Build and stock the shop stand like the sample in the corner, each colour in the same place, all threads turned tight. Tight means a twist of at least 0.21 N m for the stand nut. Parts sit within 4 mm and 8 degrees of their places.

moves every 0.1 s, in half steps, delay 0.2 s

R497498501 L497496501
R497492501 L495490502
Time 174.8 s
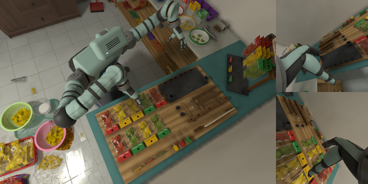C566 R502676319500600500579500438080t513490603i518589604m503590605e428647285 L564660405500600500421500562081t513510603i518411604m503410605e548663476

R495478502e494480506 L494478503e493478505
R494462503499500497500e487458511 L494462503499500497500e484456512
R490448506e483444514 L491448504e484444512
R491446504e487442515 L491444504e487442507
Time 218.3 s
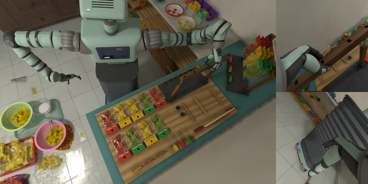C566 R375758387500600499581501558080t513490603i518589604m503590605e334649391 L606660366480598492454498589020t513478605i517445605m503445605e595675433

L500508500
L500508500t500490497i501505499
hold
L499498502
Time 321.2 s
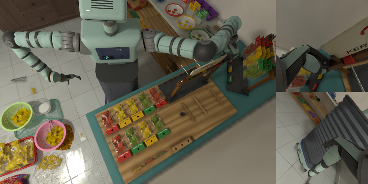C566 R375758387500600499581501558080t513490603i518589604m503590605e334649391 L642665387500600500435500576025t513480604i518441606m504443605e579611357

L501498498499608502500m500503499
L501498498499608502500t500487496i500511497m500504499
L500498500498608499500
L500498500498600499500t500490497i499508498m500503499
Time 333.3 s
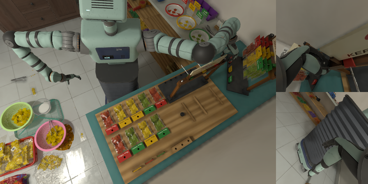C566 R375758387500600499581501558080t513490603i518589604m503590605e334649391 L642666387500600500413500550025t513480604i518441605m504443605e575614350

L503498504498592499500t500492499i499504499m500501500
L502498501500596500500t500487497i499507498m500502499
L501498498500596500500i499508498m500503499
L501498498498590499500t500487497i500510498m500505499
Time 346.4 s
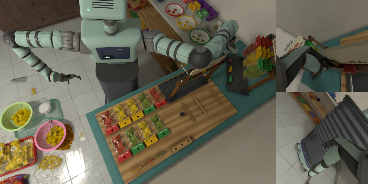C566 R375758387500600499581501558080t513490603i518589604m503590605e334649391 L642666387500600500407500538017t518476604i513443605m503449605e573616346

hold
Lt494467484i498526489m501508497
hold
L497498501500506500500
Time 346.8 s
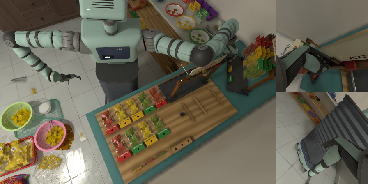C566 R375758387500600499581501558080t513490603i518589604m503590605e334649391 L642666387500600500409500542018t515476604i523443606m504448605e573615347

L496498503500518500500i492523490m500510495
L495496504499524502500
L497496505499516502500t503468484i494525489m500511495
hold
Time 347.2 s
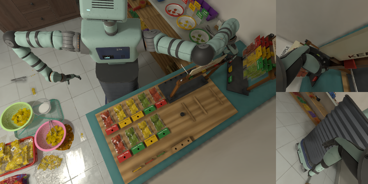C566 R375758387500600499581501558080t513490603i518589604m503590605e334649391 L642666387500600500414500551019t510476604i515442605m503447605e575613350

L499498502
hold
L497496501500506500500
L498496499500520500500
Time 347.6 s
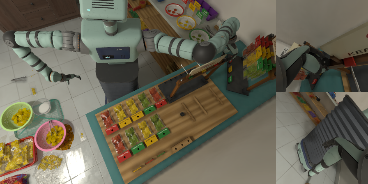C566 R375758387500600499581501558080t513490603i518589604m503590605e334649391 L642666388500600500415500553018t512476604i520443606m503448605e575613350

L497498498500524500500
L496498500500516500500
hold
Lt500467484i497527489m500508497
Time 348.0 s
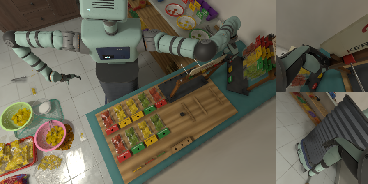C566 R375758387500600499581501558080t513490603i518589604m503590605e334649391 L642666387500600500422500562018t514476604i520442606m503448605e576612353

hold
L496496500499506502500
L497498501499514502500
L499498502500516500500
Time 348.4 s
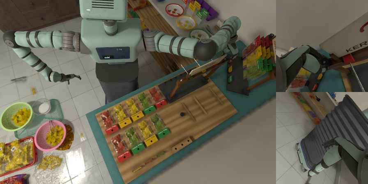C566 R375758387500600499581501558080t513490603i518589604m503590605e334649391 L642666387500600500424500565018t513476604i513442605m502448605e577612353

L499496502500510500500
L497498501500504500500
Lt499467484i504528488m502509496
hold
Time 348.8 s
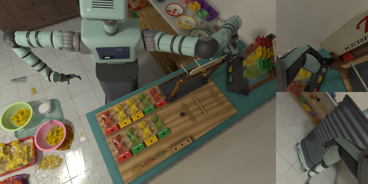C566 R375758387500600499581501558080t513490603i518589604m503590605e334649391 L642666387500600500428500569018t514476604i513442605m502448605e578611355

L497496501500504500500
L497496501500514500500
L497498501500518500500
Lt497467484m501508497
hold
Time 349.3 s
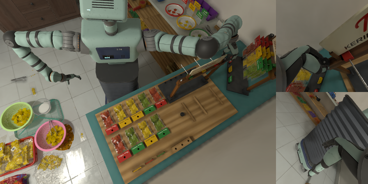C566 R375758387500600499581501558080t513490603i518589604m503590605e334649391 L642666387500600500432500573018t515476604i514442605m503449605e579611356

hold
Lt497479492i502519493m501504498
Lt499496499i501503499m500501499
Lt500501500i500499500m500499500
Lt499502500i500499500m500498500
Lt499502500i500499500m501498500
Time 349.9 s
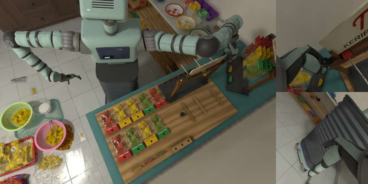C566 R375758387500600499581501558080t513490603i518589604m503590605e334649391 L642666387500600501434500575020t517477604i514440605m502448605e579611357

Lt499502500i500499500m501497500
Lt498508500i501494500m500490500
L497496501t498508500i502492500m501487500
Lt497506500i503494500m501488500
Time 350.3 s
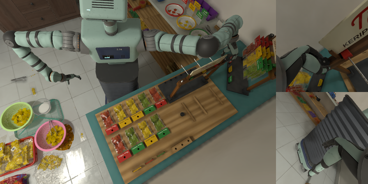C566 R375758387500600499581501558080t513490603i518589604m503590605e334649391 L642667387500600500434500575027t516480604i514437605m502443605e579611357

Li503500500m501496500
Li502503500m501501500
L501492503i501504500
L501470503
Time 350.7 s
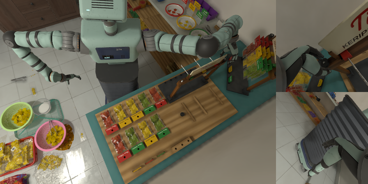C566 R375758387500600499581501558080t513490603i518589604m503590605e334649391 L642666387500600501434500575040t513486604i517433605m503433605e579610357

L494446499500502500500
L472434484500512500500
L451434465501520503500
L437440453501526503500
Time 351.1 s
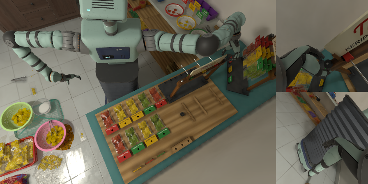C566 R375758387500600499581501558080t513490603i518589604m503590605e334649391 L641659386500600501436500577038t513486604i518436605m504435605e575606356

L432446446502532501500
L432454437501534503500
L434464429501534503500t500504500i500496500m500496500
L436472425501532503500t500508500i500491500m500491500
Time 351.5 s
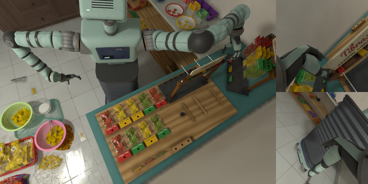C566 R375758387500600499581501558080t513490603i518589604m503590605e334649391 L627646375500600502453498588038t513486604i518436605m504435605e561598351

L441478421499532502500m500492500
L443482418499534502500
L442486415499534502500
L442490415499532502500
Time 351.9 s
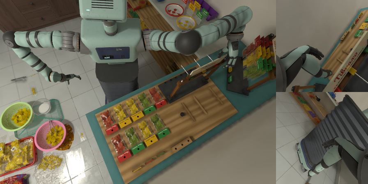C566 R375758387500600499581501558080t513490603i518589604m503590605e334649391 L613641358500600503476497597052t513493604i518428606m504428605e546595346

L444494416499532502500t500501500
L444496416497532501500
L444498416496534503500
L444500416496534503500
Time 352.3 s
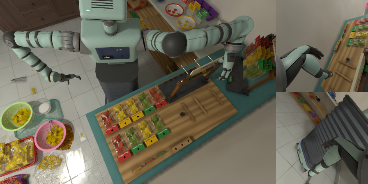C566 R375758387500600499581501558080t513490603i518589604m503590605e334649391 L601639339500600503500497600055t513494604i518427605m504427605e533595343

L444502416497532501500
L441504417497532501500
L445504423496532503500
L455502441496524503500
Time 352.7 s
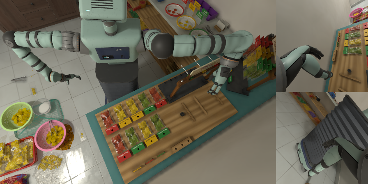C566 R375758387500600499581501558080t513490603i518589604m503590605e334649391 L588639320500600502525498597055t513495604i518427605m504427605e524597341

L470502460497516501500
L486500483497508501500
hold
hold
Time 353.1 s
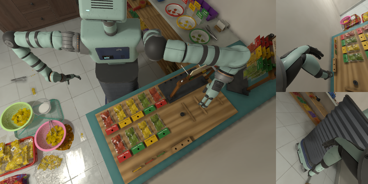C566 R375759387500600499581501558080t513490603i518589604m503590605e334649391 L579640308500600501540499591055t513495604i518427605m504427605e521598341

hold
L502500501
hold
hold
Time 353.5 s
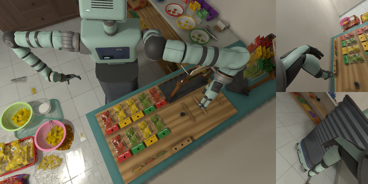C566 R375758387500600499581501558080t513490603i518589604m503590605e334649391 L579640308500600500541500591055t513495604i518427605m504427605e521598341

L503498502
hold
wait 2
R502490501 L503490504
R502478501e499480497 L502476505e503484504
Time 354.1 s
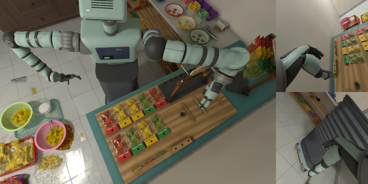C566 R375758387500600499581501558080t513490603i518589604m503590605e334649391 L579640307500600500541500591055t513495604i518427605m504427605e521598341

R502466501e499470502 L503462506498500499500e501474503
R501462503e498468508 L503462504e502472501
R500472504e499478506 L501478503e503486495
Re500490500 L503494499502500501500e502502492
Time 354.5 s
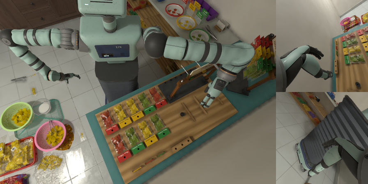C566 R375752387500600499581501558080t513490603i518589604m503590605e333643391 L579633308500600499541501591055t513495604i518427605m504427605e521593342

Le503508495
hold
L502496501
hold
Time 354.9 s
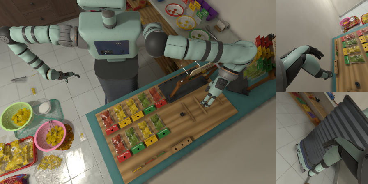C566 R375751387500600499581501558080t513490603i518589604m503590605e333642391 L579633307500600500541500591055t513495604i518427605m504427605e522593341

B500499500
B503493501
B508481504
B513469507
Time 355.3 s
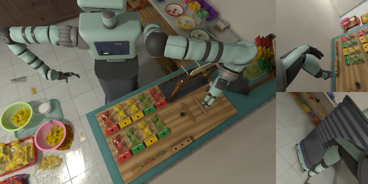C566 R374751386499600499581501559080t513490603i518589604m503590605e332642390 L579633308499600500540501591055t513495604i518427605m504427605e520593340

B517459509
B520451510
B522446512
R501496503 B523444512
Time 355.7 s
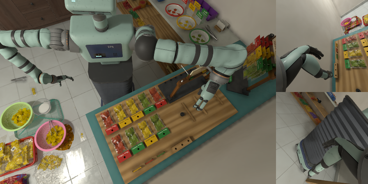C566 R355751373500600499579501561080t513490603i518589604m503590605e317642378 L562633300500600500538500593055t513495604i518427605m504427605e505593333

B523445512
B521448511
B519455510
B515464508
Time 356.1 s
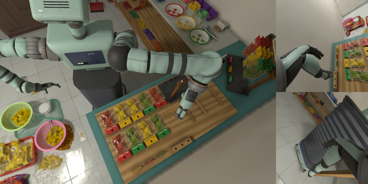C566 R336751359500600499577500563080t513490603i518589604m503590605e295642360 L545633292500600500535500594055t513495604i518427605m504427605e486593322

B510475505
B505487503
hold
hold
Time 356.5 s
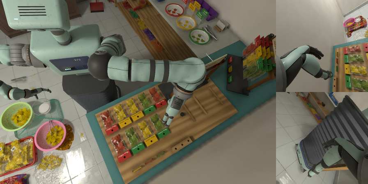C566 R326751350500600499576500565080t513490603i518589604m503590605e285641351 L535633287500600500533500594055t513495604i518427605m504427605e477593316

hold
hold
hold
hold
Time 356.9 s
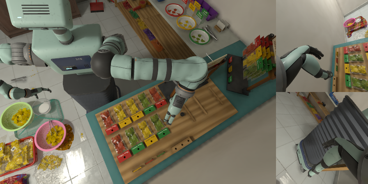C566 R327751351500600499576501565080t513490603i518589604m503590605e285642351 L537633288500600500533500594055t513495604i518427605m504427605e476593316

hold
hold
hold
L505500503500498500500t500498500
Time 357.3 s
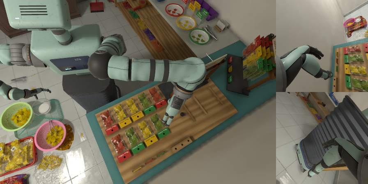C566 R326751351500600499576501565080t513490603i518589604m503590605e285642351 L536633288500600500533500594055t513495604i518427605m504427605e476593316

L512512502502490501500t500494500i500504500m500505500
L523528504502482501500
L538542505503474502500t500495500i500504500m500505500
L547552506504466500500t500499500i500500499m499500500
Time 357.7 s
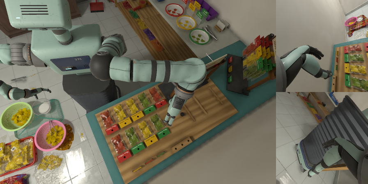C566 R326751351500600499576501565080t513490603i518589604m503590605e285642351 L540637288499600501524499597047t513490604i518430605m504431605e477595315

L551556508504464500500t500495500i500503500m500501500
L548556509504464500500t500499500i500502500m500502500
L547556510504464500500t500497500i500503500m500502500
L547558510503464499500t500501500
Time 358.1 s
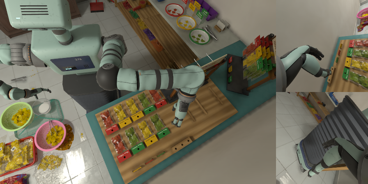C566 R326751351500600499576501565080t513490603i518589604m503590605e285642351 L549649289498600504500496600042t513487604i518432605m503432605e482605309

L546558512503462499500
L545560514503462499500
L545562514503464499500
L544562516503464499500
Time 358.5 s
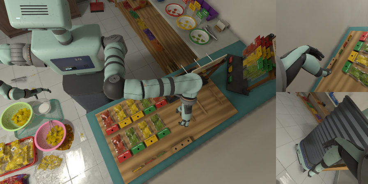C566 R326751351500600499576501565080t513490603i518589604m503590605e285642351 L559662291496600506471493596041t513487604i518434605m503433605e486616305

L543562517501464498500
L541562521502464497500
L542564523502464497500
L539566524502464497500
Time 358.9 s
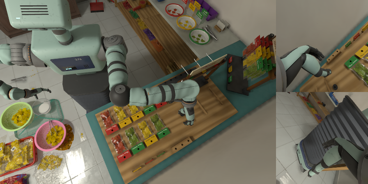C566 R326751351500600499576501565080t513490603i518589604m503590605e285642351 L569677295495600506446492584042t513488604i518434605m503433605e490628303

L538568526499464497500
L538568526499464497500
L538568530500464496500
L536570534498464495500
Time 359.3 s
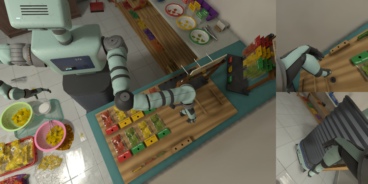C566 R326751351500600499576501565080t513490603i518589604m503590605e285642351 L577692300494600505425492566042t513488604i518434605m503433605e493641303

L535570536498464495500
L533570539498464495500e513550510
L533570544497464494500
L532568545496466495500
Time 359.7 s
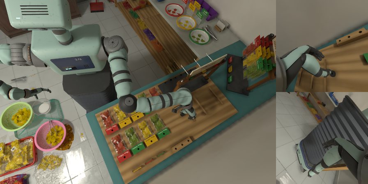C566 R326751351500600499576501565080t513490603i518589604m503590605e285642351 L585708307497600503410496542042t513488604i518434605m503433605e497653304

L526554540496474495500
L517536530497482496500
L508518518499490497500
hold
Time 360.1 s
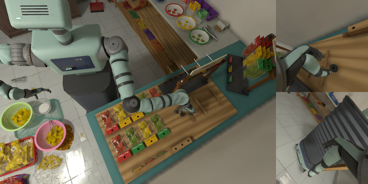C566 R327751351500600499576501565080t513490603i518589604m503590605e285642351 L591721316499600500403499523042t513488604i518434605m503433605e500662307

L499498502
hold
hold
hold
